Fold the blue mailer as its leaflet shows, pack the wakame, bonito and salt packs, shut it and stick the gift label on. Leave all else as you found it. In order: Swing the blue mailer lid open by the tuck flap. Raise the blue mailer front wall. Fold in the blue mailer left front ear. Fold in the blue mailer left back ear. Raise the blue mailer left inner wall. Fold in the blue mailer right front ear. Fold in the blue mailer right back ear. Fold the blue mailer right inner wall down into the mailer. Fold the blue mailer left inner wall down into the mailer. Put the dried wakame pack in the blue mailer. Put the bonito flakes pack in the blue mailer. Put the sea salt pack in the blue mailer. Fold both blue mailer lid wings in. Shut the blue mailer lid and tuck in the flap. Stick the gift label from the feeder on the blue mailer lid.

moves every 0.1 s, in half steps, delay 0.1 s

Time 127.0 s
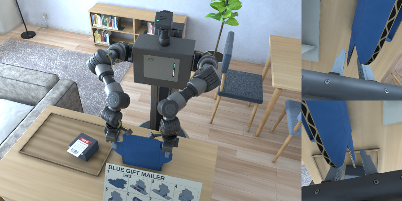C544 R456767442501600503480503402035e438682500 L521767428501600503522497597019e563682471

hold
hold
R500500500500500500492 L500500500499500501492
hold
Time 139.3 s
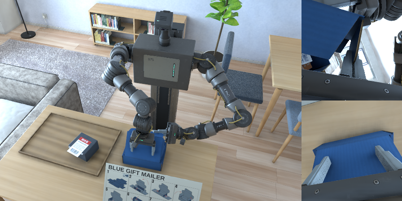C544 R490781440499600491402501521100e455693494 L504770464404476483511416553002e628762484

R501504504 L494512494517498497526
L493518493527496496500
R500504506 L496516496534492495516
L500516497540488495500
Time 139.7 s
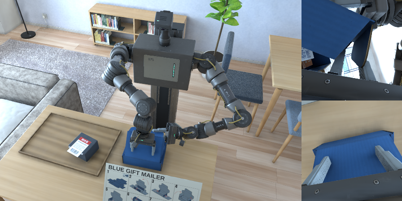C544 R490781440499600491402500521100e455693493 L503772463404481478509409541035e628763484

R500504506 L500518500545482495506
R501506504 L500520500548478492500
R503508506 L501522501550476491504e493508501
R501508507 L501522504550476488500e489502494
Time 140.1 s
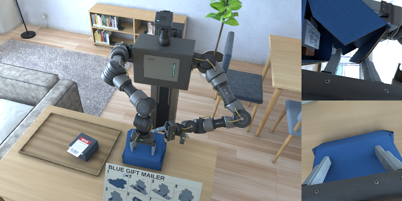C544 R490781440499600491402501521100e454693494 L503776464408495462502401510047e628766486

R501510510 L501524507551476487503e483498488
R501510510 L501526507553476485500
R503512511 L500526508551478484500
R501514510 L501524510547482482500
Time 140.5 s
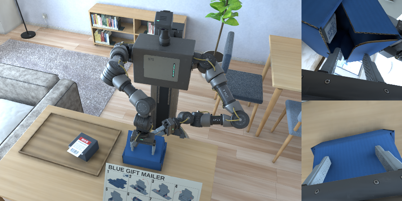C544 R490782442499600491402501521100e453694493 L503780466416519449495404473051e625766485

R501514510 L503524514541484482500
R500516508 L501526513534486484500
R501518510 L501530513530490488503
R500518508 L504532510521496490503e477438467
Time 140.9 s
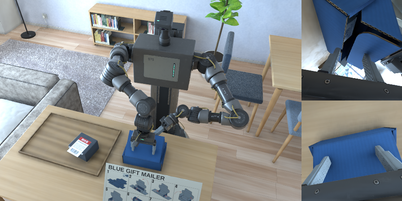C544 R491784443499600491402501521100e453694493 L504785470425542449489416448050e619756476

R500518508 L505536509514498495503e488472484
R500520508 L503536506e497506500
R498518507 L503532503e504526510
R499512504 L503518500e504522510
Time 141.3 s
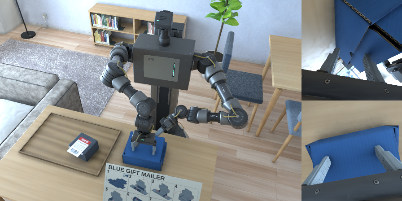C544 R491786444499600491402501521100e452696493 L504792472427548452487421440052e617751473

Le503506503
Le501496499
Le500498500
hold
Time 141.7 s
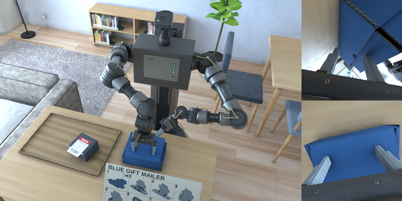C544 R491787445499600491402501521100e452696493 L505793473427548452487421440052e617753474

hold
hold
L501500501
R499508501 L505498509
R497512503 L512496516
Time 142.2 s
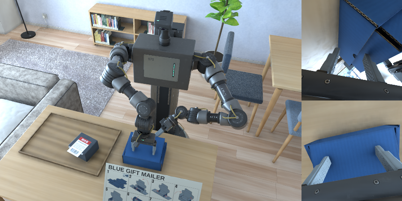C544 R491787445499600491402501521100e452696493 L505793473427548452487421440053e617754475

R499518504 L524492516
R499518504 L545488509
R497518503 L568482496500502500500
R499516501 L581478486494506494500
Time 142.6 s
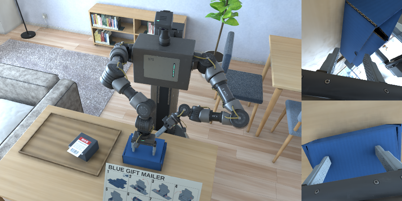C544 R491789445499600491402500521100e452697492 L510792476427548452487421440053e623756478

R497516500 L584476480486514488504
R497514500 L563478473468530478500
L544480465453546465507
L526480461443556458500
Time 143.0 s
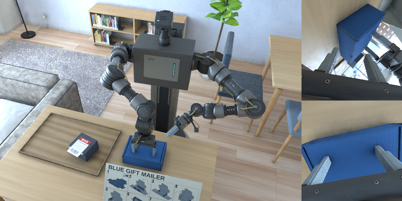C544 R491791445498600491402500521100e452699492 L526787472426549454474416453057e641741485

R497506500 L521478458439562454503
L519480457436562454500
L521480455436562454503e503442497
Re501496501 L521482455434562452500e496442493
